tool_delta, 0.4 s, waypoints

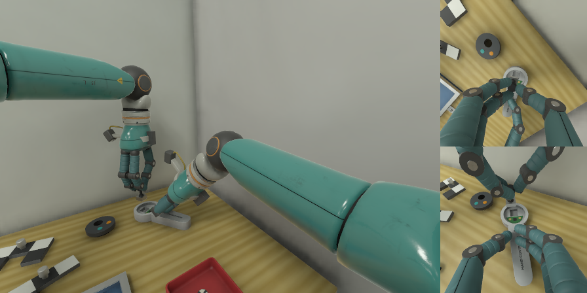R -136 266 387, -63 70 33, 45 -1 89, 3, tips 0 -11 145, 12 9 146, -12 9 147. L -194 220 417, -3 100 -6, 21 6 98, 3, tips 0 11 145, 12 -11 146, -12 -7 146. Base. Camera 1091, 0 29 96, 100 0 0

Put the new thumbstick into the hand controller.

R490500507502498500506t500500500i500499500m500511504 L500506527499500500497t500493497i500507497m500504499 B500500500
